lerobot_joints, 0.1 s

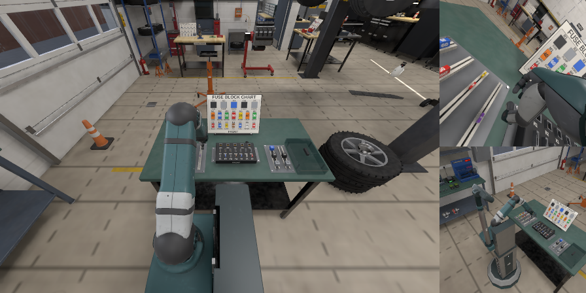R joints 92 47 99 -3 0, 56 -618 73, 0 0 -100, -3 -100 0, 13, tips 17 27 106, 18 66 108, 6 44 74. Torso joints 745. Base. Head -90 47. Camera -59 93 817, 0 -69 -73, -100 0 0
{"j1.pos": 91.8, "j2.pos": 46.9, "j3.pos": 98.8, "j4.pos": -2.9, "j5.pos": 0.0, "grip.pos": 13, "thumb_x.pos": 16.7, "thumb_y.pos": 27.4, "thumb_z.pos": 106.2, "index_x.pos": 17.7, "index_y.pos": 66.5, "index_z.pos": 107.5, "middle_x.pos": 6.3, "middle_y.pos": 43.6, "middle_z.pos": 73.7, "t1.pos": 745.1, "forward.pos": 0.0, "left.pos": 0.0, "turn_left.pos": 0.0, "pan.pos": -90.0, "tilt.pos": 46.6}

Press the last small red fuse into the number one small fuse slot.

{"j1.pos": 92.0, "j2.pos": 46.9, "j3.pos": 98.8, "j4.pos": -2.9, "j5.pos": -0.1, "grip.pos": 14, "thumb_x.pos": 16.7, "thumb_y.pos": 27.6, "thumb_z.pos": 106.2, "index_x.pos": 18.4, "index_y.pos": 65.8, "index_z.pos": 107.6, "middle_x.pos": 6.3, "middle_y.pos": 43.7, "middle_z.pos": 73.5, "t1.pos": 745.1, "forward.pos": 47.9, "left.pos": 0.0, "turn_left.pos": 0.0, "pan.pos": -89.9, "tilt.pos": 46.6}
